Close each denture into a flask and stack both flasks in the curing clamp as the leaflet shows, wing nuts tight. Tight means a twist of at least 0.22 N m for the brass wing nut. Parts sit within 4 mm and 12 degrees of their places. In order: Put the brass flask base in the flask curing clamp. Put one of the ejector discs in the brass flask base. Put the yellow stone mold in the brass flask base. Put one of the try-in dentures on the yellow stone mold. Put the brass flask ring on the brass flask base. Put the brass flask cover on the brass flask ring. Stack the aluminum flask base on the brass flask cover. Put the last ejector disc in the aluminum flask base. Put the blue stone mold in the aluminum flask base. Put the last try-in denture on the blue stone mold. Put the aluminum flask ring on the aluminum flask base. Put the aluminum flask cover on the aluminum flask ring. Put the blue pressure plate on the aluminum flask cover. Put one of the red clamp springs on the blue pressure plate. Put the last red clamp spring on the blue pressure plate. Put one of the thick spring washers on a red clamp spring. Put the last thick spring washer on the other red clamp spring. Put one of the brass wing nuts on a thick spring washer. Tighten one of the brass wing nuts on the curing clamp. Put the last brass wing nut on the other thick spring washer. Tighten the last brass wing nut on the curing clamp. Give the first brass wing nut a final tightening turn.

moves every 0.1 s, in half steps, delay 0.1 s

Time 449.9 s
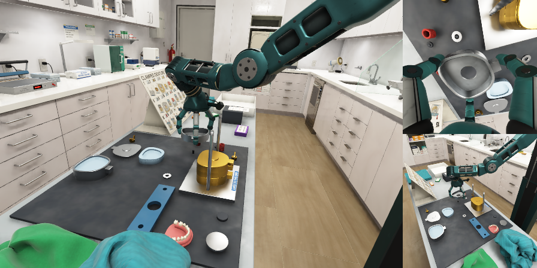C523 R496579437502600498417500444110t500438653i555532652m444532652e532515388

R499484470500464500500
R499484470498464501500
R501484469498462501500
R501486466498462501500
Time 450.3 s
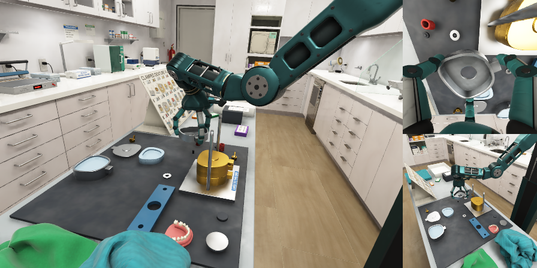C523 R496576431502600498435499424110t500438653i555532652m444532652e537523381

R503488465500464503500
R503490465500464503500
R502492463501462502500
R502494463501462502500
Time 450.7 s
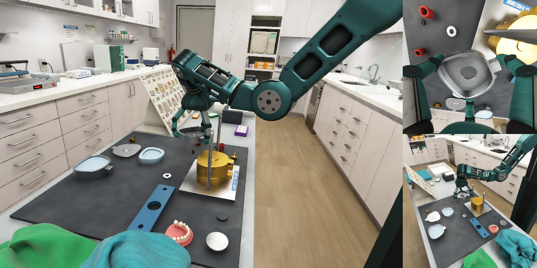C523 R496573424501600498458498409110t500438653i555532652m444532652e542529374

R505496461500464503500
R505496458498464501500
R508496455500464500500
R511496456501462502500
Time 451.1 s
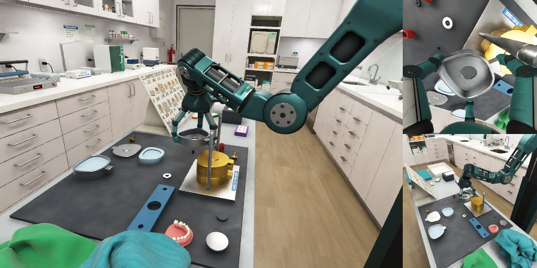C523 R497572416501600498484498401110t500438653i555532652m444532652e548534368

R516498452500462503500
R522498450500464503500
R530498451500466503500
R537498456501468502500
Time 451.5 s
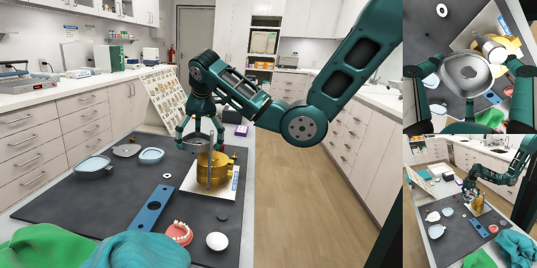C523 R500572406500600499511499401110t500438653i555532652m444532652e557539361

R544500465500474500500
R546502474500480500500
R537504486499486498500
R523502494500490497500
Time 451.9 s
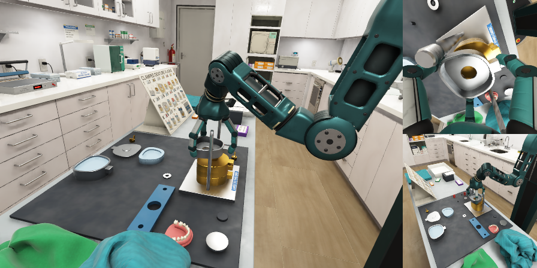C523 R508572398499600500530500405110t500438653i555532652m444532652e568542356

R512500499
hold
hold
hold
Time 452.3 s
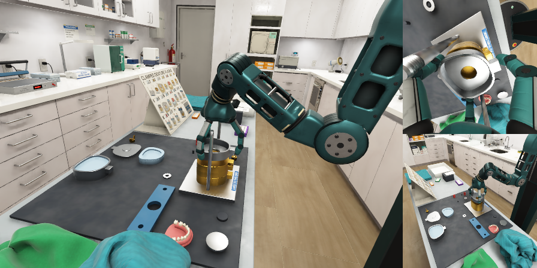C523 R512573397500600500535500406110t500438653i555532652m444532652e571543354

R500500500
R503502500
R503504500499502498500
R503504500
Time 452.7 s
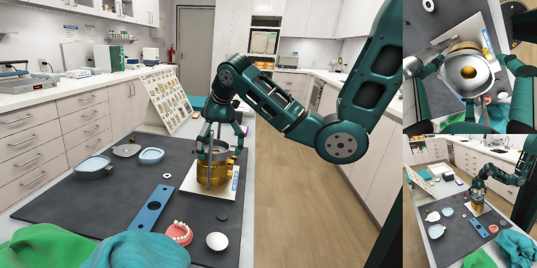C523 R512573397501600500534499406110t500438653i555532652m444532652e571543354

R503504500502502499500
R503506500
R502508499
R500510500
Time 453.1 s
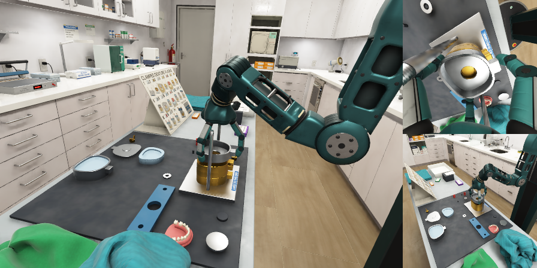C523 R512575398502600500533500406110t500438653i555532652m444532652e572543354

R500510500
R500510500
R502510499
R502510499
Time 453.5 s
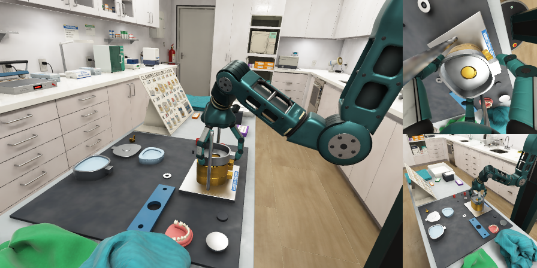C523 R512577398501600500533500406110t500438653i555532652m444532652e572543354

R502508499
R500498500500500500500
hold
hold
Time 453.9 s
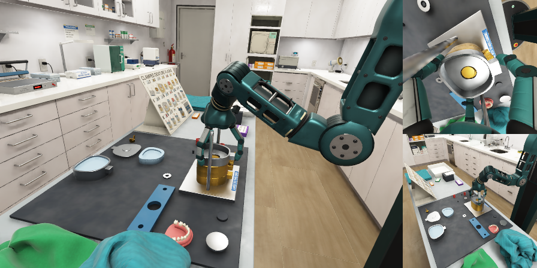C523 R512577397501600500533500406110t500438653i555532652m444532652e573543353

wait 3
R502500499t500532496i457475490m544474491
Rt500515500i480488500m520488500
R503500500499500498500t500499500i500500501m500500501
Ri501500500m499500500
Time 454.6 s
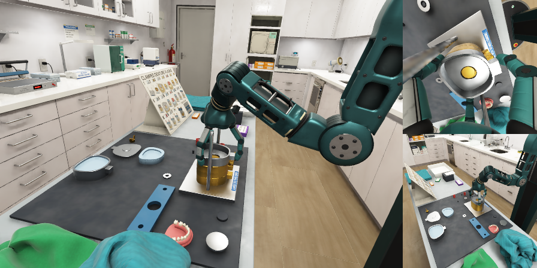C523 R512577397501600500533500406111t500437653i555532653m443533652e573543353

Rt500498500i501501500m499501500
Ri501501500m499500500
Rt500497500i503502500m498501500
R500500500t500492500i505503500m495503500
Rt500494500i503502500
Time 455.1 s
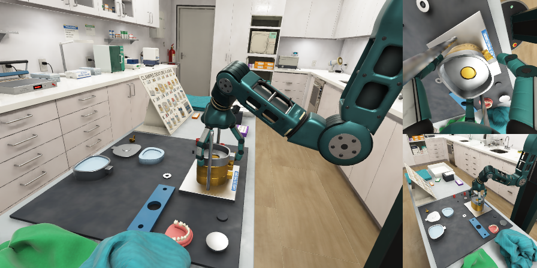C523 R513577398501600500533499406117t500434653i557533653m440534652e573543353

Rt500497500m498501500
Rm502499500
Rt500501500
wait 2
R500486500499502498500
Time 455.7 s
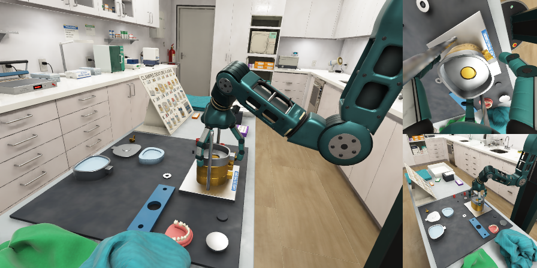C523 R512577398502600500533499406124t500430653i560535653m439535652e572543353

R498470501496504498500t500502500i499499500m503498500
R496450498495508497500t500507500i494496500m507496500
R495438491493510495500t500511500i491495500m511494500
R495440481495512497500t500510500i491495500m511494500
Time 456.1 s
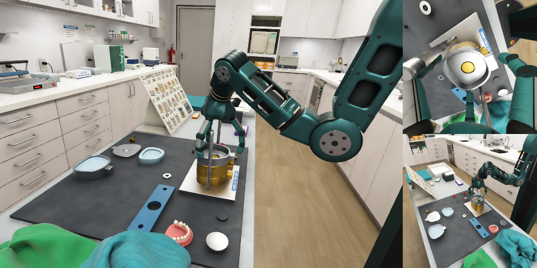C523 R512570397503600497529496404115t500434653i557533653m443533652e569543355

R498452471497512500500t500507500i491495500m511494500
R501468459498512501500t500504500i490494500m511494500
R505480448500510503500t500504500i490494500m511494500
R514496433501508502500t500506500i490494500m511494500
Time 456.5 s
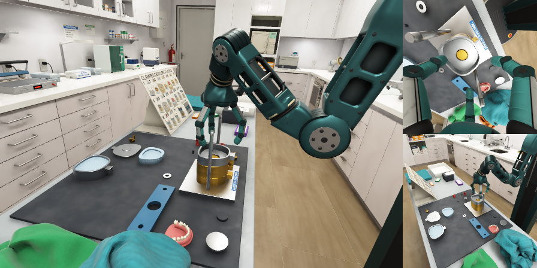C523 R512561390502600495521495402091t500443653i546527653m456525652e563541356

R521508420501508502500t500508500i490494500m509495500
R524520410502506503500t500509500i495497500m504498500
R524530407504504505500t500511500i495497500m504498500
R520536408502500503500i499499500m501500500
